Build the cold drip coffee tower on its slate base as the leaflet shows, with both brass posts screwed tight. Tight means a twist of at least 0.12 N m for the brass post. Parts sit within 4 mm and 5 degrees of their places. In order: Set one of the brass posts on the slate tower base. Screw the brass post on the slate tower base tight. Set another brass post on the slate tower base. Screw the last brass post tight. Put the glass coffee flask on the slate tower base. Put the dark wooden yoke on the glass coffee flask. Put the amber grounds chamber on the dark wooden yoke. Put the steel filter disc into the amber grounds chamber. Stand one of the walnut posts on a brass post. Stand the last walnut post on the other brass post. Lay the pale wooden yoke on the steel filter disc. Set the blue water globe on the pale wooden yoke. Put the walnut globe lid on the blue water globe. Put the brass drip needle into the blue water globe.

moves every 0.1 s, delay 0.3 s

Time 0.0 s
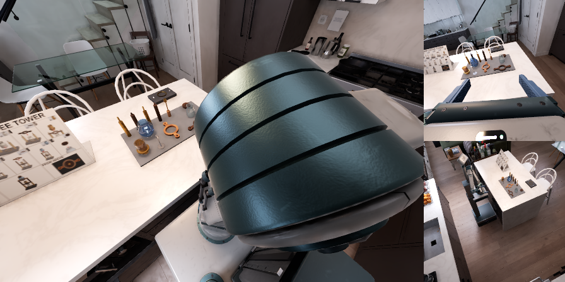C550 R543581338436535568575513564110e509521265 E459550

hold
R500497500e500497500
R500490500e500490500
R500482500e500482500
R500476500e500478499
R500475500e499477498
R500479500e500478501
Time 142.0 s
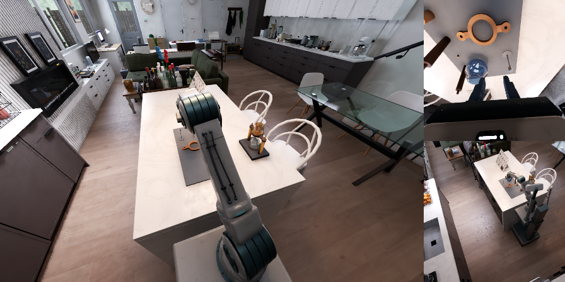C542 R456639441488588546403500474040e490551335 E481542

R489510506500499500497
R496506503
R500504501
hold
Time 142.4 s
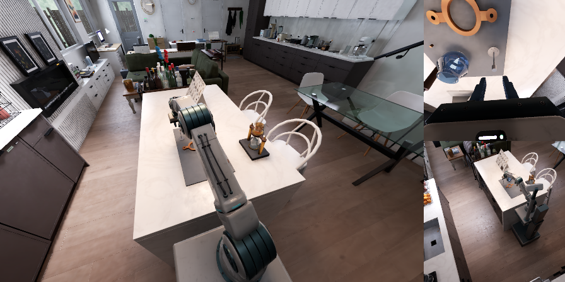C542 R442645447484590541407500463037e486564345 E481542

hold
hold
hold
hold
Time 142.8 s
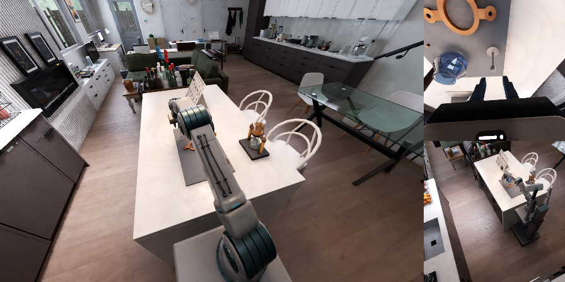C542 R442646448484589542407500463037e485566346 E481542

R500511502
R501522505
R500528506
R499525506
R499515503
hold
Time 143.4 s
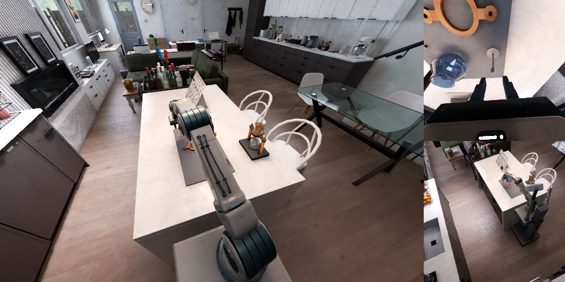C542 R442650448484589542407500463037e485569347 E481542

hold
R500500500500500500463
R500500500
hold
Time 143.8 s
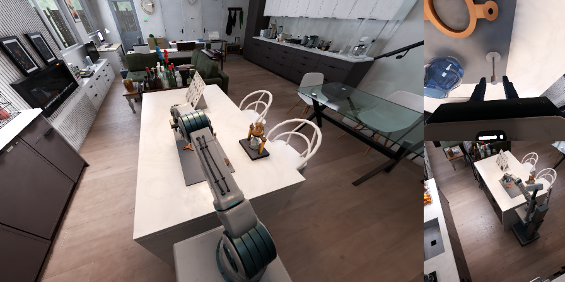C542 R442657450483589542407500463037e484573349 E481542

hold
hold
hold
R502486500
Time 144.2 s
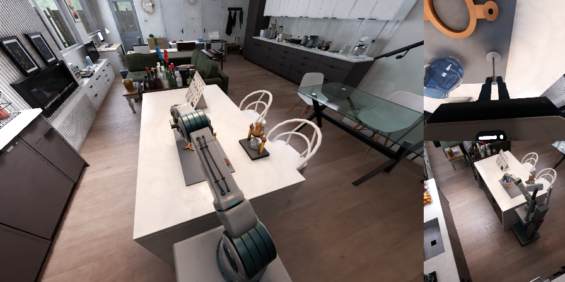C542 R442657450483589542407500463013e484573349 E481542

R507473499501501500500
R521464496501504500500
R535464493500506500500
R543463492499508500500
R544464492499508500500
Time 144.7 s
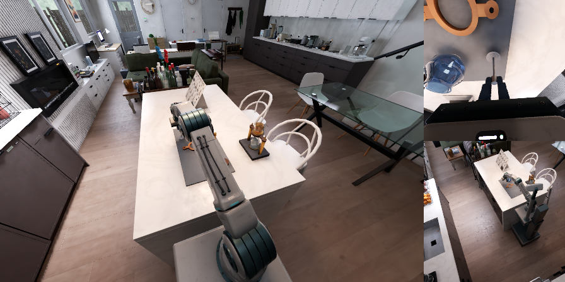C542 R442654450483589542407500463013e485570348 E481542

R544464492500508500500
R545464492500508500500
R545464492500509500500
R545464492500509500500
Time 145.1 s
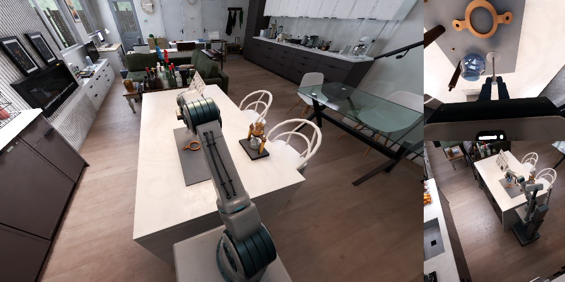C542 R456639447487589543404500472013e492557341 E481542

R544465491500508500500
R545465491500508500500
R547467491499508500500
R548469492499509500500
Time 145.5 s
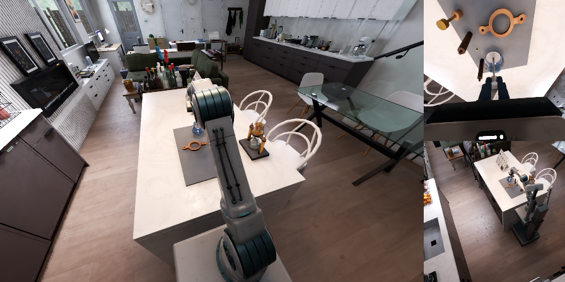C542 R475624444492589545401500483013e500546334 E481542

R550473491500509500500
R552477490500509500500e512489486
R553481490500509500500
R554485490500509500500
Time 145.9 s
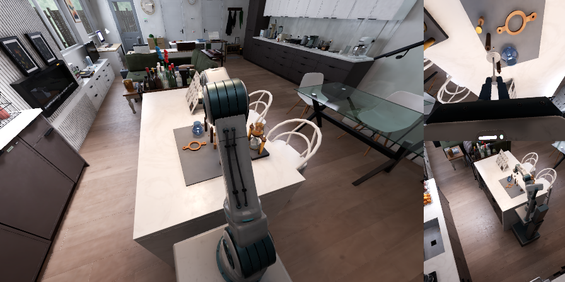C542 R496608440498589545400500496013e507539327 E481542

R556489490500508500500
R557492489500508500500
R556495489500508500500
R556498489500509499500
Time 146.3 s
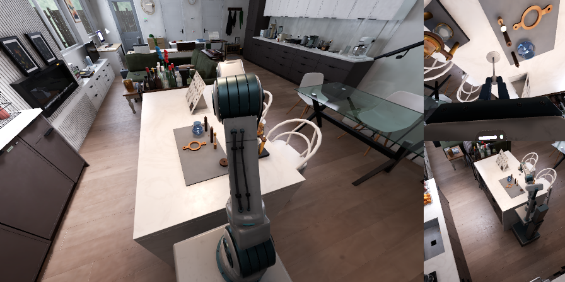C542 R515601436503589545400500508013e513535322 E481542

R557500489500509499500
R557500490500508500500
R556501490500508500500
R552504490500509500500
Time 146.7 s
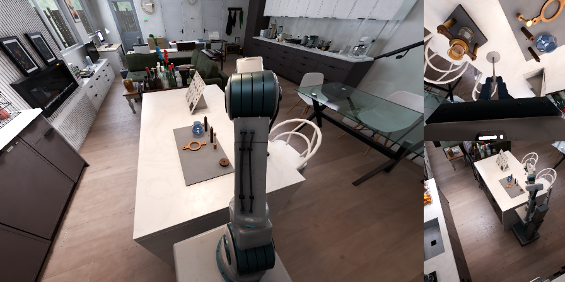C542 R542598431509589544402500521013e519533319 E481542

R539508492
R524511496500503500500
R511509498
R504507499
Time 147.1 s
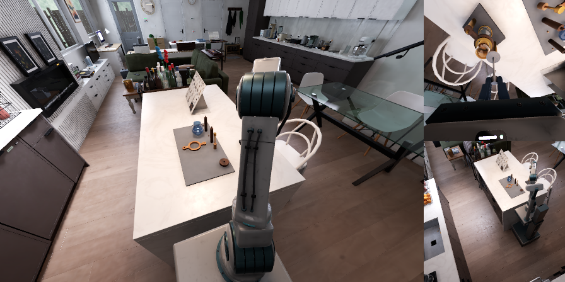C542 R562598427514589543405500531013e525533320 E481542

hold
hold
R499500500
hold
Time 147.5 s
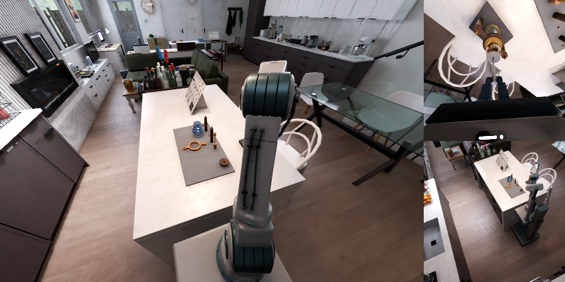C542 R571602425516589542407500536013e527534320 E481542

hold
R500500500
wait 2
R499505501
R499510502500500499500
R499512502
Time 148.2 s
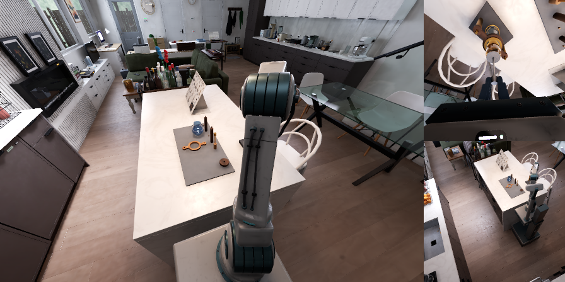C542 R571603425516589542407500536013e527534321 E481542

R500510501
R500511500
R500514500
R500518500
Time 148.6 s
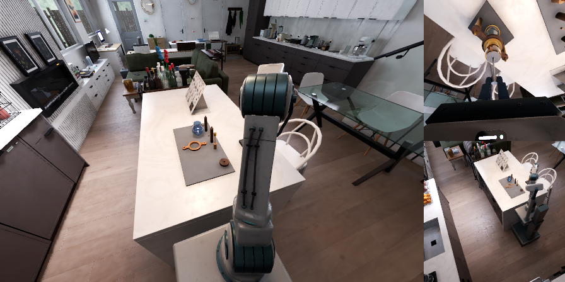C542 R571607426517589542407501536013e527535322 E481542

R500520500
R500521500
R500522500
R500522500
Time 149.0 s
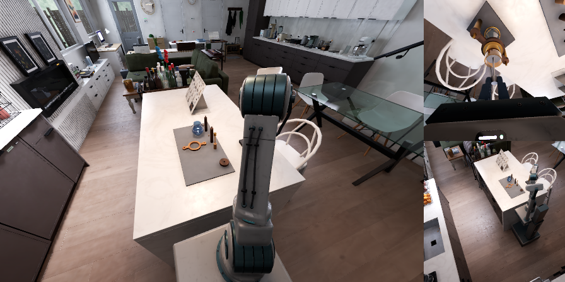C542 R571613426517589542407501535013e527535323 E481542

R500520500
R500515500
R500510500
hold
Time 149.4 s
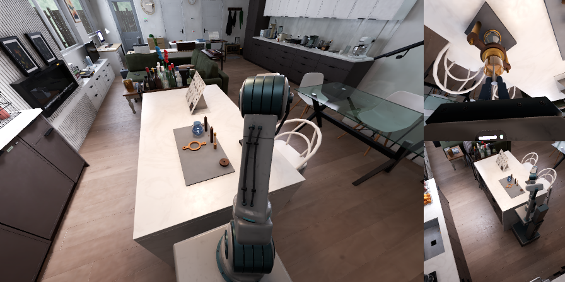C542 R571622426517589542407501536013e528537326 E481542

R500501500
hold
hold
R500501500500500500517
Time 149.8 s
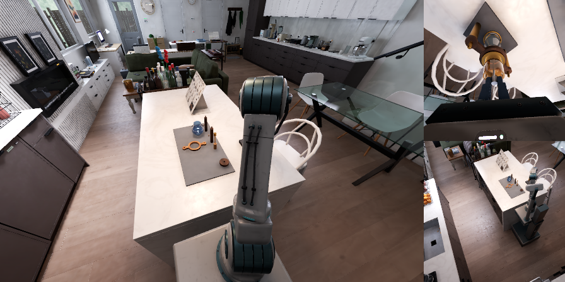C542 R571626426517589542407501536013e528538327 E481542

hold
hold
hold
hold
hold
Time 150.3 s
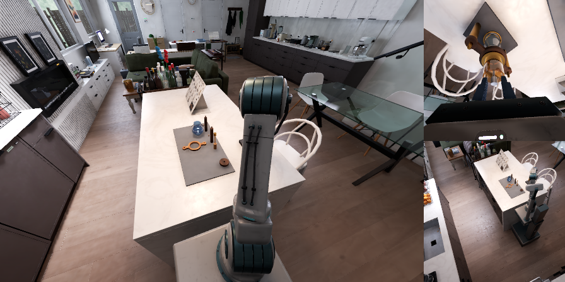C542 R571626426517589542407501536030e528538327 E481542

R496485498
R490472497500500500503
R475474504
R460489514502500499500
R452502524
R450508525502499499503
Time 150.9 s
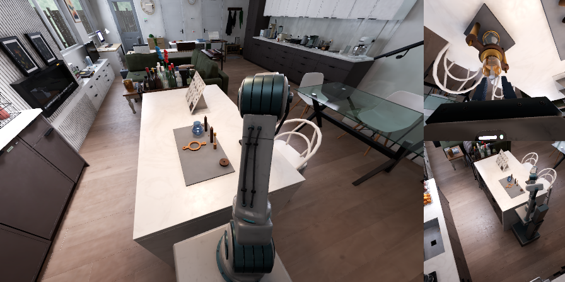C542 R568619426517589542407501536033e527536325 E481542

R451509526503499499500
R450510526503500500500
R449510526503500500500
R450510526503500499504
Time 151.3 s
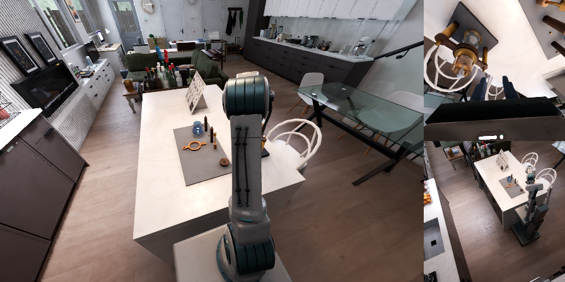C542 R551619433518588544406501535036e518538327 E481542

R451510525503500499500
R450510525503499499500
R450509526503499499500
R450509526503500499503
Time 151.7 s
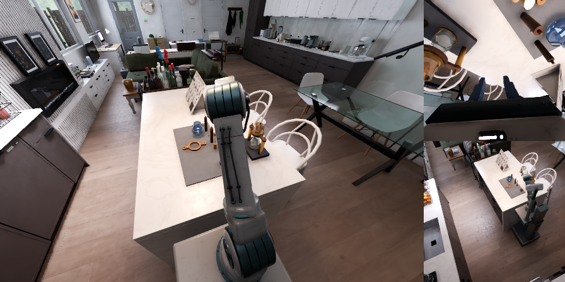C542 R528624446519586548406501535040e508544333 E481542

R450510526503500499500
R450510525503499499503
R452511525503499499500
R456512524503500500500
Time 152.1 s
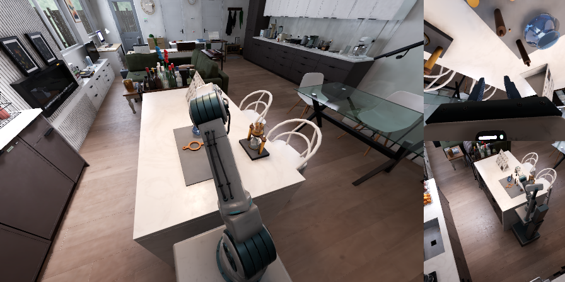C542 R508628456520584551406500535043e496553340 E481542

R467515519502500500500
R480514513
R492511508
R498507504
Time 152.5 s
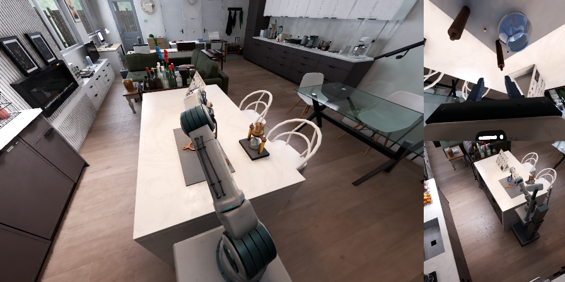C542 R491632466520582554406500535046e487567347 E481542

hold
R500501500
hold
hold
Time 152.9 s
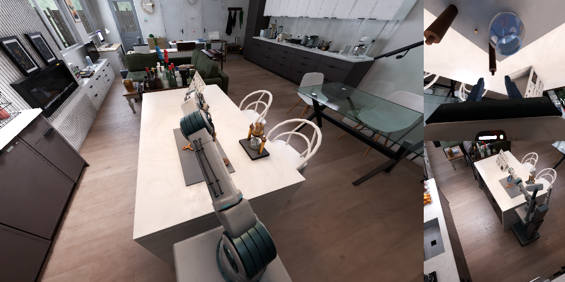C542 R485637469520581555406500535046e486574351 E481542

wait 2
R503512504
R506524508
R507534511
R505533511
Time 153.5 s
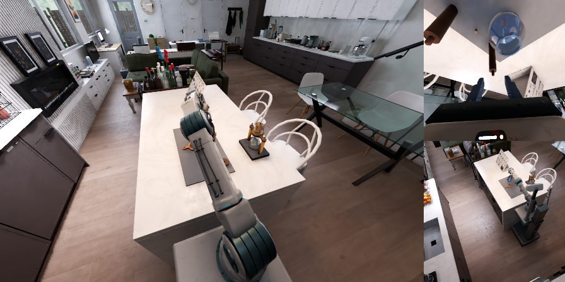C542 R485637470520581555406500534046e486574351 E481542

R503531510
R503527509
R503517505
R501506502
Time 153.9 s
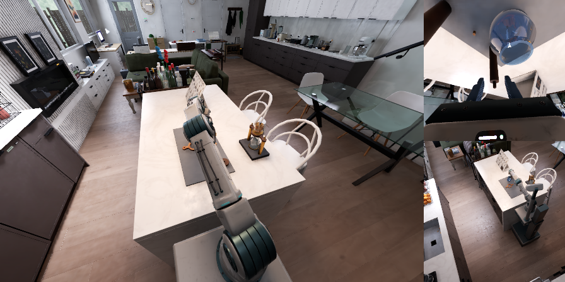C542 R488649473520581554406500535046e487582356 E481542

hold
R500500499500500500460
R500501500500500500460
R500500500500500500463
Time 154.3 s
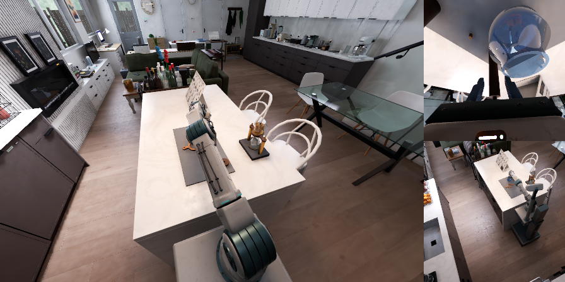C542 R489657476520581555406500535046e488588358 E481542

hold
hold
hold
R500486500
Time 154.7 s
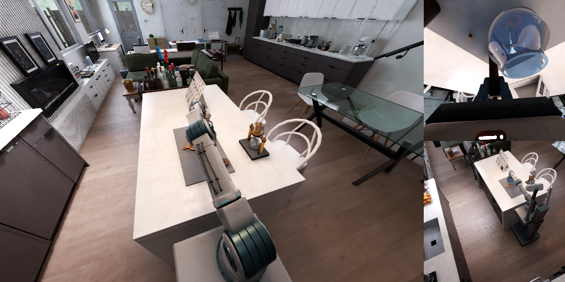C542 R489657476520581555406500535020e488589358 E481542

R502474499
R511467495
R522469490500501500500
R535472486500503500500
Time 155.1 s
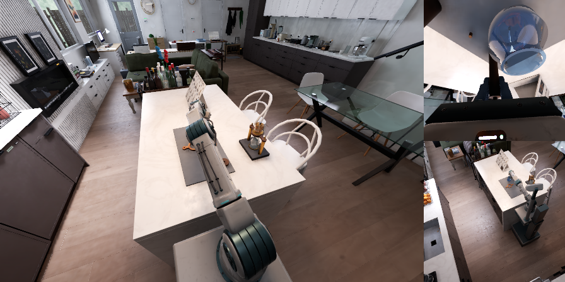C542 R489656476520581555406500535020e488588358 E481542

R543474483500504500500
R548475481500504500500
R549475480500504500500
R548475480500504500500e514471485
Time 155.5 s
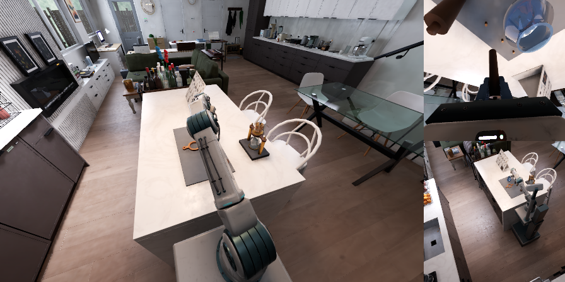C542 R499642471521581554407500537020e491576354 E481542

R547475480499504500500e515474485
R547475481499504500500
R548475481500504500500
R548476480500504500500
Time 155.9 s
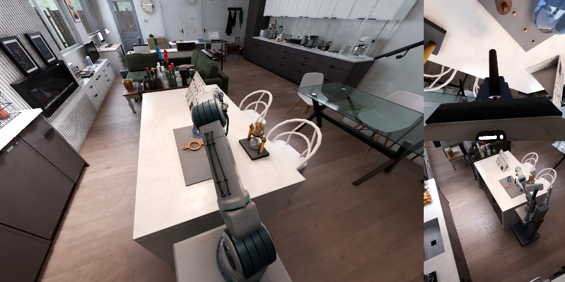C542 R518631463524581554409499542020e497561347 E481542

R547475480500504500500
R547475480499504500500
R547476481499504500500
R546477481500504500500
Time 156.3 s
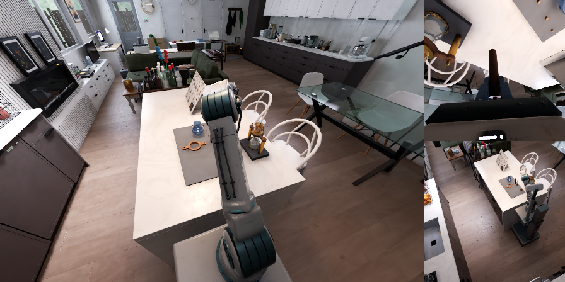C542 R538621455527581552411500546020e505551341 E481542

R544480482500504499500
R535489485500503499500
R523500490500502500500
R511505496
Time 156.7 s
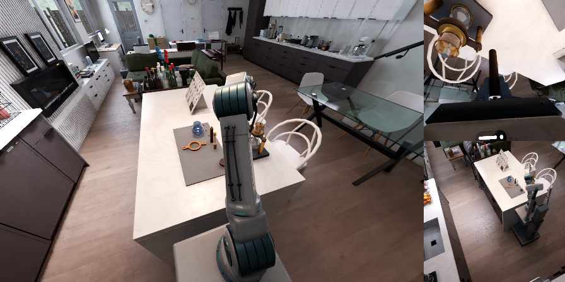C542 R557611447530581550414500551020e513545335 E481542

R504505499
hold
hold
hold
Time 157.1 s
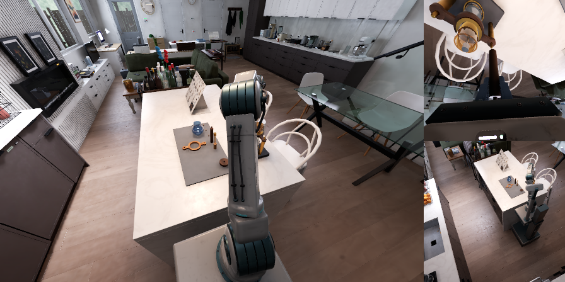C542 R566610443531581550415500553020e517542333 E481542

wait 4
R501507500499500500500
R501512500
R501513500
R500509500
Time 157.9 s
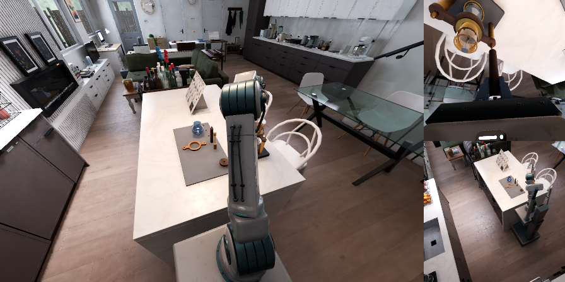C542 R566611443531581549415500553020e517543334 E481542

R500507499
R500507500
R500510500
R499513500
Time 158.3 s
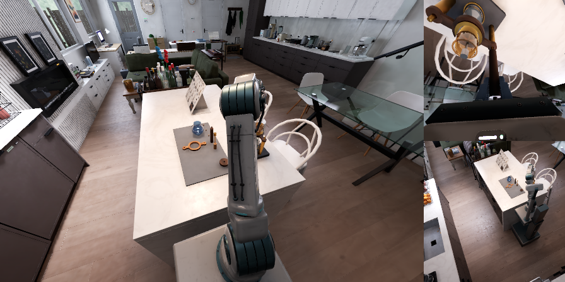C542 R566615443531582549415500553020e518544335 E481542

R499511500
R500508500
hold
hold
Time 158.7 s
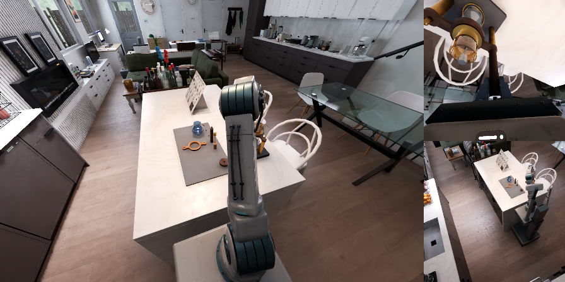C542 R566620443531581549415501553020e517545336 E481542

hold
R499502500499500500517
hold
hold
hold
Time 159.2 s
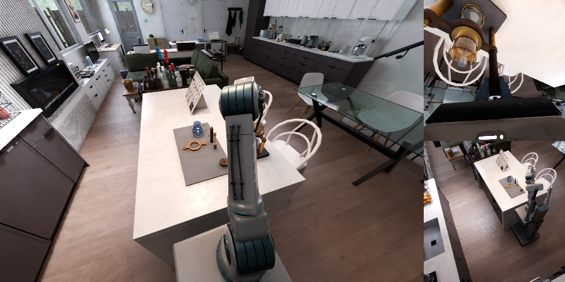C542 R566621443531581549415500553020e517545336 E481542

hold
hold
R498486496
R495473492
R489465489500499501500
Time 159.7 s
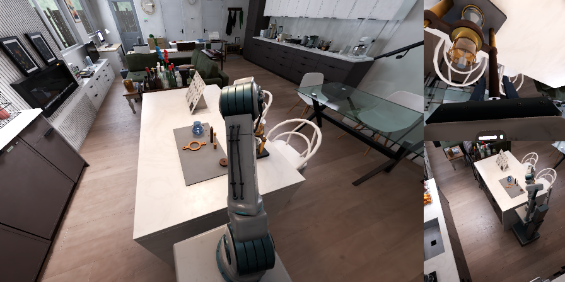C542 R566621443531582548415501553037e517545337 E481542

R482469489499498501500
R469486493498493501500
R457504496497487501503
R450517498496485502500
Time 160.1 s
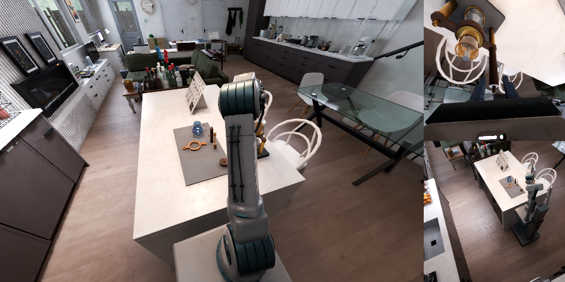C542 R564612441531582549415500553037e516541332 E481542

R450521499496485502500
R449522498496485501500
R449522498497485501500
R449522498497485501500
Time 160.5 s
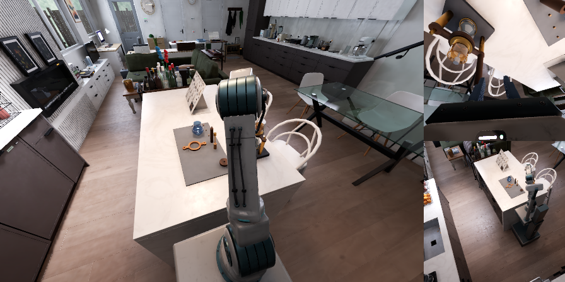C542 R548611439522584550408500540040e514538327 E481542

R450522499496485501504
R450522498495485501500
R450522498496485501500
R454523498496486500500
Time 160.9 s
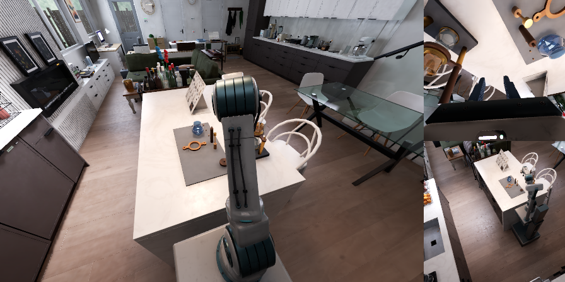C542 R527621438510587549402500519040e512538327 E481542

R461523499497487500500
R473521501498491500500
R485516502
R493511502
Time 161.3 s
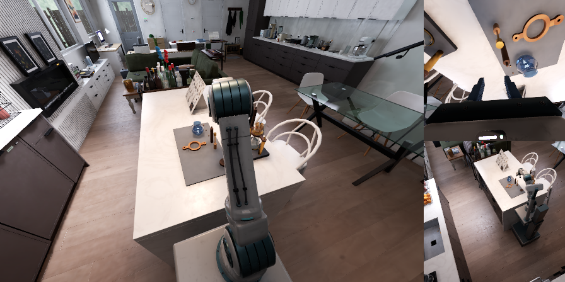C542 R506630437499590544400500498044e509541330 E481542

R497506501
R500503501
hold
hold
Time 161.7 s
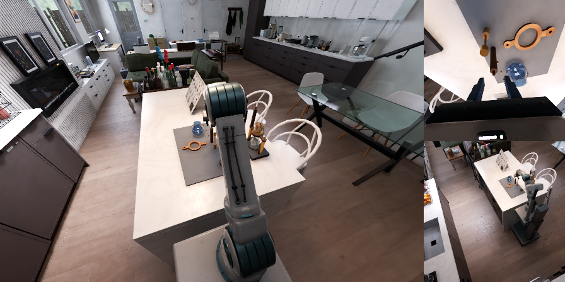C542 R498637438496590543400500490044e507544334 E481542

R500500500
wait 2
R501512503
R501524506
R501532509
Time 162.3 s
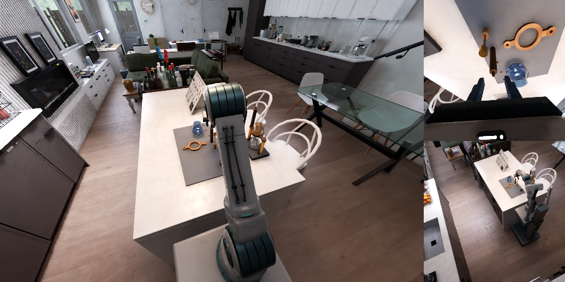C542 R498638438496590543400500490044e507544334 E481542

R500532509
R499530507
R499527506
R500517503
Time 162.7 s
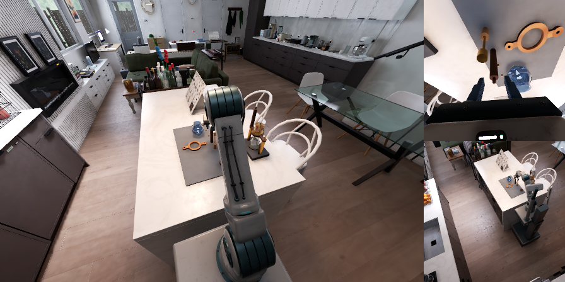C542 R498644440496590543400500490044e506548338 E481542

R500506501
hold
R500499500500500500460
R500500500500500500460
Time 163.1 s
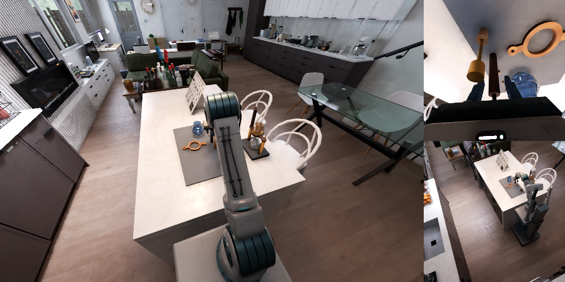C542 R498657442496590543400500490044e506554344 E481542

R500500500500500500461
hold
hold
hold
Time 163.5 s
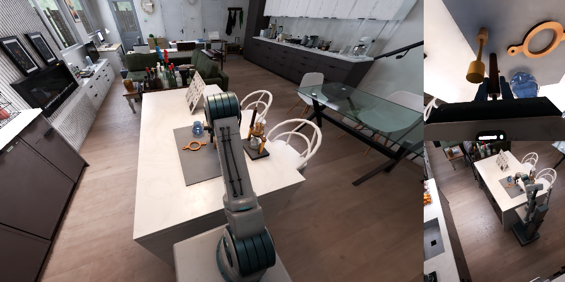C542 R498657443496590543400500490021e506554344 E481542

R500487500
R502474499
R509466496500502500500
R519468492500504500500
R530469488499506500500
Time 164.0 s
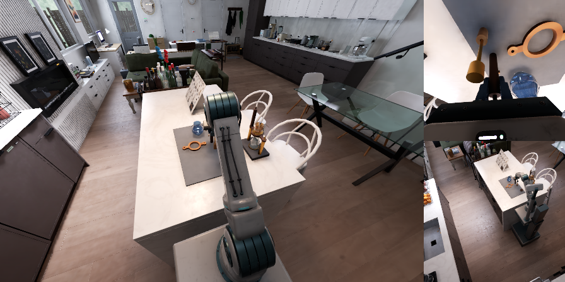C542 R498657442496590543400500490021e506554343 E481542

R540470484499507500500
R544469482500508500500
R544470482500509500500
R543470482500509500500
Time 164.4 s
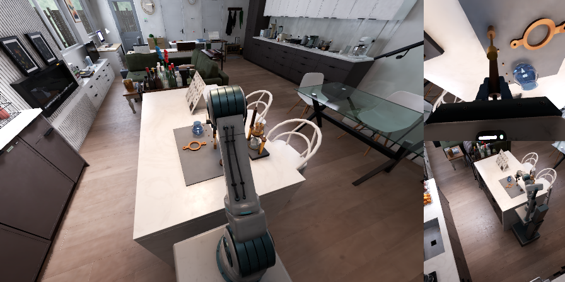C542 R505642440498590543400500495021e509546336 E481542

R543470482500508500500
R544470482500508500500
R544470482499509500500
R543470483499509500500
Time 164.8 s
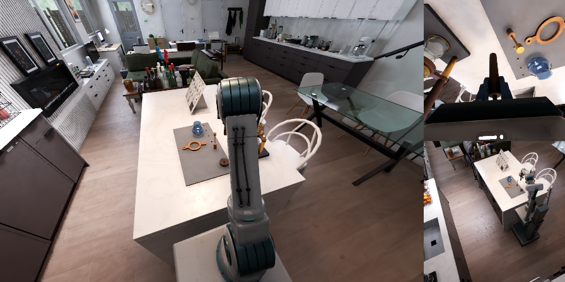C542 R523629432503590543400500507021e515538327 E481542

R543470483500509500500
R544471482500509500500
R546473481500510500500
R547477481500510500500
